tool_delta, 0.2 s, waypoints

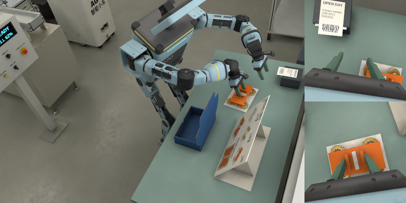R 343 1368 1264, 33 92 -22, -56 0 -83, 55. L 496 1317 1345, 32 92 -20, -55 1 -84, 71. Base. Camera 1423, -12 73 67, 99 16 0

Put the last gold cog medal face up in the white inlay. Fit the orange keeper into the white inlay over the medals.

R495502513500500500490 L500500500 B500500500
